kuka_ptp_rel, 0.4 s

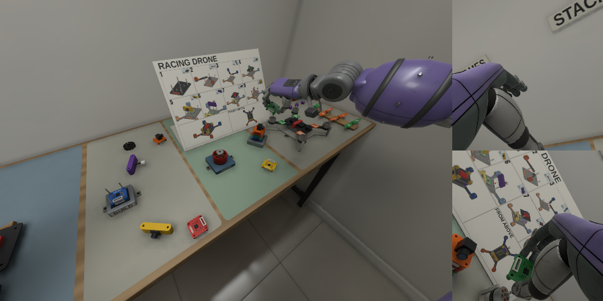R joints 129 76 -97 102 69 -28 -2, 631 -346 124, 51 -15 -85, 75 56 35, 36, tips 15 17 125, 24 68 125, 6 68 125, -10 41 59. L joints 124 56 -40 116 41 -112 59, 538 321 371, 46 13 -88, -74 -49 -47, 96, tips 15 12 123, 21 -106 124, 4 -106 125, -13 -107 122. Torso joints 316. Base. Head -18 43. Camera 194 -26 382, 70 -23 -68, -31 -95 0

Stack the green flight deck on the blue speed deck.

R: PTP_REL {A1 0.66, A2 -6.61, A3 -0.10, A4 6.69, A5 2.26, A6 -1.51, A7 -3.07}
R: GRIP(21.5)
L: PTP_REL {A1 -0.06, A2 0.05, A3 0.01, A4 0.01, A5 0.01, A6 0.06, A7 0.01}
